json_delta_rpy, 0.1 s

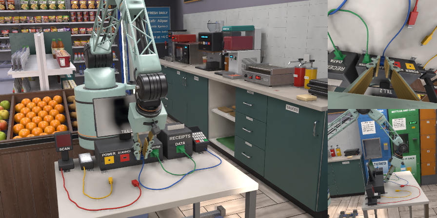R 719 42 64, -50 0 -86, 0 -100 0, 17. Base. Camera 1911 -269 543, -92 31 -24, 33 94 -3

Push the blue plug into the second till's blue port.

{"arm": {"position": {"x": 0.8, "y": -0.2, "z": -0.1}, "grip": 0.00}}
